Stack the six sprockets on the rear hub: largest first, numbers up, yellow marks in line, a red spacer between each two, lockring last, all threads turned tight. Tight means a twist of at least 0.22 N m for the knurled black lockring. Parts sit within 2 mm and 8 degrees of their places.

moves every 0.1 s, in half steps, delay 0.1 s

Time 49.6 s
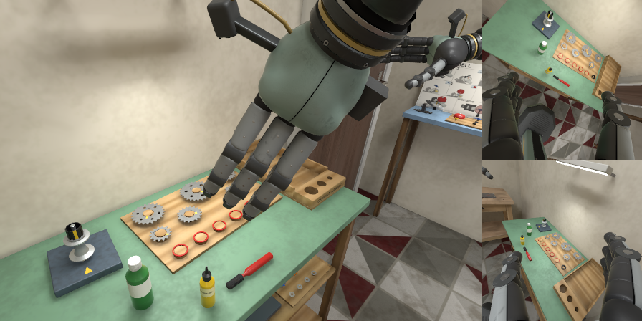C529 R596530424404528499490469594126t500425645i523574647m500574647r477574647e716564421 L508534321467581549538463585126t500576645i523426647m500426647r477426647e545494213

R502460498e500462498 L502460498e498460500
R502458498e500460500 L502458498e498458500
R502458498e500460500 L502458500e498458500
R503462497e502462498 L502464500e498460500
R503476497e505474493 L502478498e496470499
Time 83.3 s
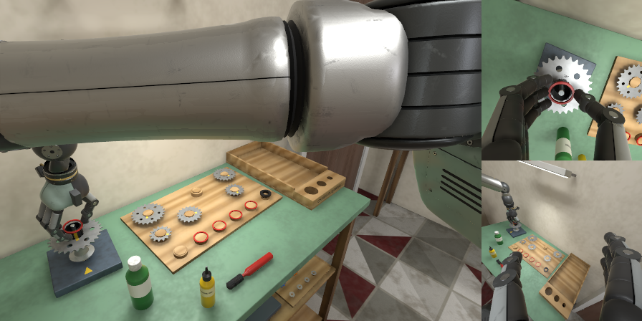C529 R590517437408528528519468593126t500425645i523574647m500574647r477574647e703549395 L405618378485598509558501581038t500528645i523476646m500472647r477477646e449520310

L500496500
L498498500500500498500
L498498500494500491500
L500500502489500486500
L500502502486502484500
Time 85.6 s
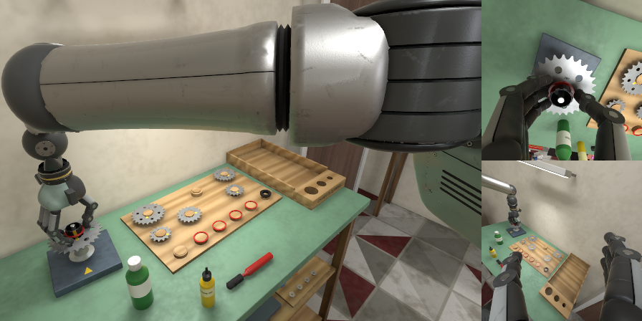C529 R590517437408528528519468593126t500425645i523574647m500574647r477574647e703549396 L404622378499600500559501581038t500528645i523476646m500472647r477477646e451523327

hold
Lt500502500i500498500m500499500r500498500
Lt500502500i500498500m500498500r500498500
Lt500506500i500494500m500494500r500494500
Lt500508500i500492500m500493500r500492500
Lt500509500m500493500
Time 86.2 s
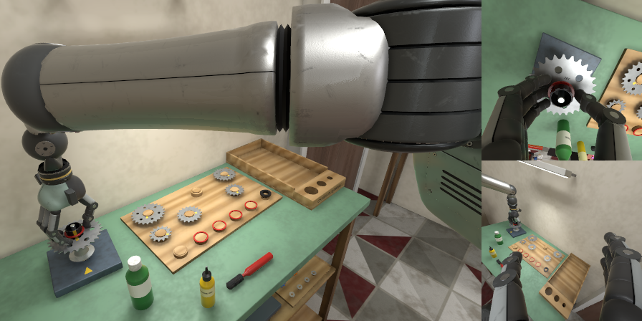C529 R590517437408528528519468593126t500425645i523574647m500574647r477574647e703549396 L404622378499600500559501581043t500530645i523474646m500470647r477474646e451523327

Lt500508500
Lr500497500
hold
Lt500498500m500502500
Lt500495500i500502500r500502500
Lt500488498i500506499m500506499r500506499
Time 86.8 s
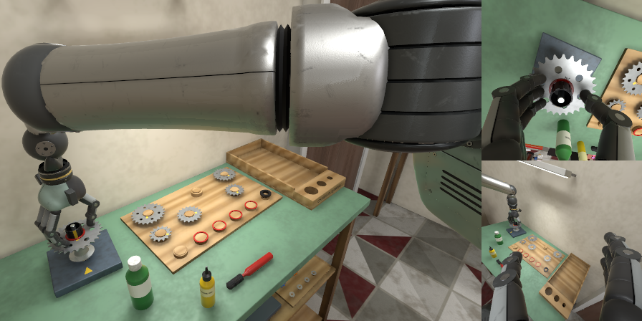C529 R590517437408528528519468593126t500425645i523574647m500574647r477574647e703549396 L405622378499600499559501581057t500539644i523467646m500464647r477467646e451523327

Lt500483497i500509499m500509499r500509499
Li500506499m500508499r500506499
L502486500t500494499i500501500m500502500r500500501
L502466500t500514503i500485502m500487502r500485502e497476503
L502452498t500529504i500470502m500473502r500470502e496466499
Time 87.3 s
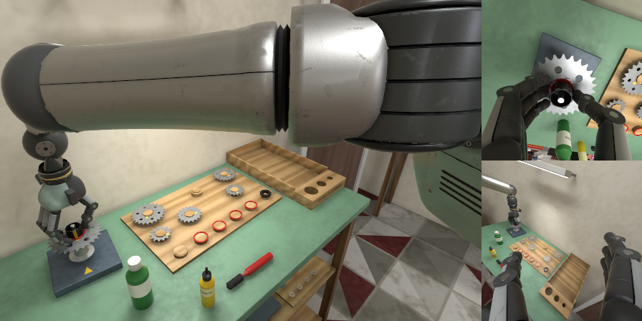C529 R590517437408528528519468593126t500425645i523574647m500574647r477574647e703549396 L405622378499600499559501581035t500525642i523474646m500472646r477474645e451523327

L503448497500500500500t500534502i500467500m500471500r500468500e496468499
L512452508502500508500t500526500i500477499m500478499e494472481
L527450531509500521500t500518498
L542456552513500530500t500510499
L554470570515500534500
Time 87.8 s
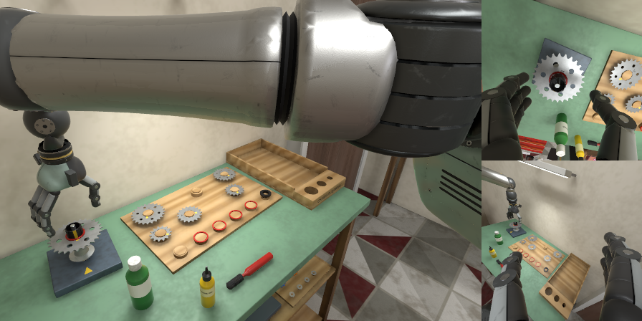C529 R590517437408528528519468593126t500425645i523574647m500574647r477574647e703549396 L407609381492600502559503581100t500558646i523440647m500440647r477440647e449514320

L560488581516500535500
L562504587518500535500
L559518584518500535500
L558530580516500535500
L557542576516500535500
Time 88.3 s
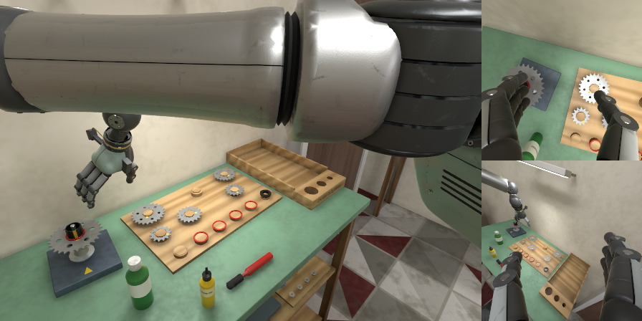C529 R590517437408528528519469593126t500425645i523574647m500574647r477574647e703549396 L421607403461590516557510582107t500563645i523439647m500439647r477439647e450515322

L551554567518500535500
L545568556518500535500
L533578542516500535500
L522576526515500534500
L513562512512500528500
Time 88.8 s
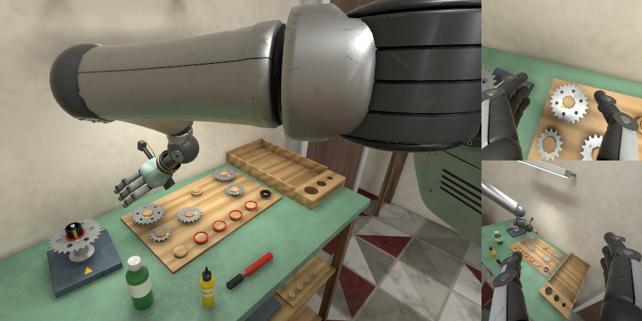C529 R590517437408528529519468593126t500425645i523574647m500574647r477574647e703549396 L433623420434570528552515584107t500563645i523439647m500439647r477439647e457526342

L504542501508500519500
L500520498504502509500
L499508496
L500500498
hold
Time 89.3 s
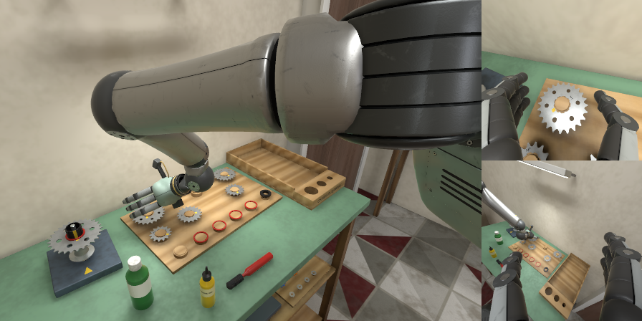C529 R590517437408528528519468593126t500425645i523574647m500574647r477574647e704549395 L434633422425558533550517585107t500563645i523439647m500439647r477439647e462534348

hold
L499526496502498500500
L499550494
L501544494
L502522498
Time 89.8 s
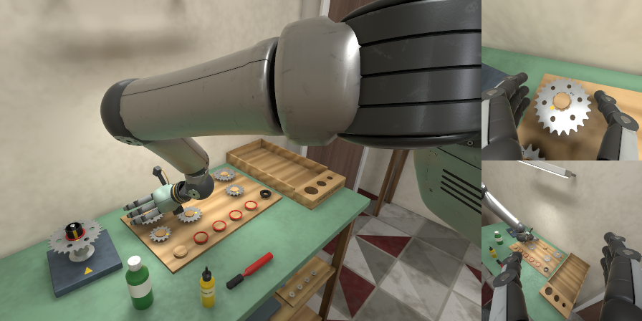C529 R590517437408528528519468593126t500425645i523574647m500574647r477574647e703549396 L434639422425557532549516585107t500563645i523439647m500439647r477439647e464537350

L502508498
L502502498
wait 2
Lt500496500i500501500m500501500r500501500
Lt500493500i500504500m500504500r500505500
Lt500490500i500508500m500508500r500508500
L500498498t500490500i500510500m500510500r500511500
